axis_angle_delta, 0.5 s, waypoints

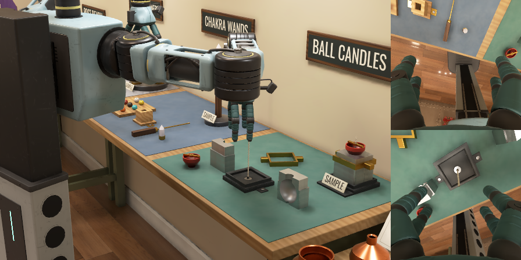R 332 -326 149, 0 0 -100, -70 -72 0, 81, tips 18 -49 131, 19 48 131, -19 48 131, -19 -48 131. L 385 109 295, 0 0 -100, 0 -100 0, 112, tips 19 66 131, 19 -66 131, -19 -66 131, -19 66 131. Camera -776 -1222 643, 68 65 -33, 69 -73 -1

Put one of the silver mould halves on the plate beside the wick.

right position: 1.7 7.9 -0.9; rotation: 0.00 -0.01 1.00 21.9; gripper: 8.8; thumb: 0.0 -0.2 0.0; index: 0.0 0.4 0.0; middle: 0.0 0.4 -0.1; ring: 0.0 -0.4 -0.1
left position: 0.0 0.0 0.0; rotation: -0.77 -0.63 0.01 0.1
